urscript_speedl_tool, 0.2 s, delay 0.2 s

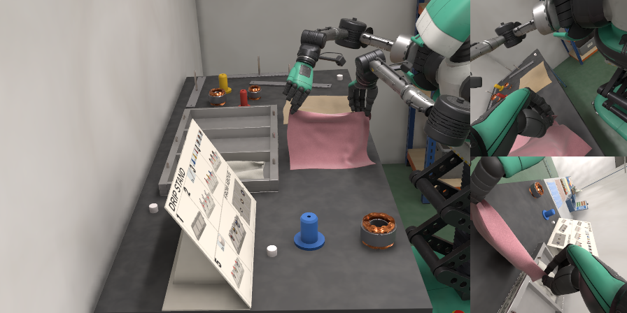R 127 676 1581, -43 90 2, -6 -1 -100, 0, tips 15 41 124, 16 55 125, 7 44 65, -10 42 58, -21 41 53. L 349 698 1565, 0 100 -1, -5 -1 -100, 0, tips 14 -47 121, 19 -57 125, 3 -58 125, -13 -52 121, -27 -53 109. Base. Camera 845, -3 46 89, 100 7 0

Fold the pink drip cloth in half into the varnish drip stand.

speedl(in_tool([0.027, -0.075, 0.057, 0.00, 0.00, 0.00]), a=5) # right
rq_move(255) # right
set_thumb([0.000, 0.000, 0.000]) # right
set_index([0.000, 0.000, 0.000]) # right
set_middle([0.000, 0.000, 0.000]) # right
set_ring([0.000, 0.000, 0.000]) # right
set_little([0.000, 0.000, 0.000]) # right
speedl(in_tool([0.000, -0.073, 0.063, 0.00, 0.00, 0.00]), a=5) # left
rq_move(255) # left
set_thumb([0.000, 0.000, 0.000]) # left
set_index([0.000, 0.000, 0.000]) # left
set_middle([0.000, 0.000, 0.000]) # left
set_ring([0.000, 0.000, 0.000]) # left
set_little([0.000, 0.000, 0.000]) # left
set_base([0.000, 0.000, 0.00])
